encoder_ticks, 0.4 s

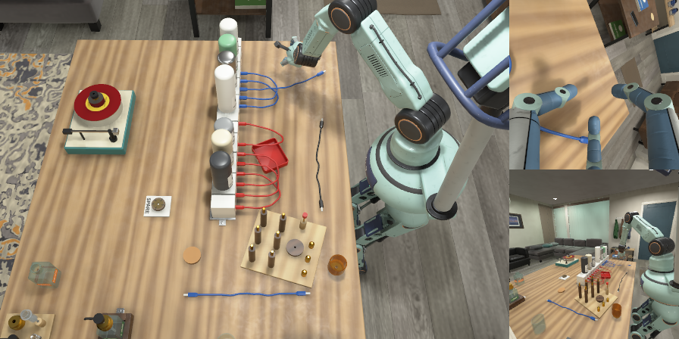R joints 46 42 113 51 -27 44, 318 -505 112, 11 -71 -70, -81 -47 35, 53, tips 0 -34 147, 30 17 147, -30 17 147. Torso joints 285. Base. Camera 462 810 1469, 1 -50 -87, -100 0 0
2566,2524,3334,2625,1738,2543,53,0,-34,147,30,17,147,-30,17,147,285,0,0,2048

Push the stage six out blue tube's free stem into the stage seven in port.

2544,2535,3280,3080,1663,2340,52,0,-34,147,30,17,147,-30,18,147,285,0,0,2048
